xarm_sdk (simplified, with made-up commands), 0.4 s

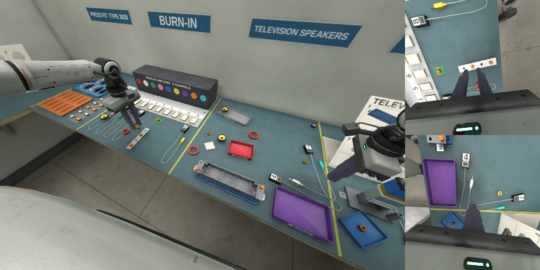R 469 -330 102, 1 0 -100, 97 -23 0, 0. L 497 473 84, 0 0 -100, -98 17 0, 26. Base. Camera 145 24 529, 64 21 -74, 31 -95 0
right.set_servo_cartesian([469.4, -329.9, 102.2, 179.7, -0.1, 76.5])
right.set_gripper_position(0)
left.set_servo_cartesian([497.1, 472.6, 84.0, -179.9, -0.1, -100.0])
left.set_gripper_position(170)
base.move(0.0, 0.0, 0.0)

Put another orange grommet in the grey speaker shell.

right.set_gripper_position(1)
left.set_servo_cartesian([496.4, 472.4, 41.3, -179.9, 0.0, -100.0])
base.move(-0.1, 0.0, 0.0)
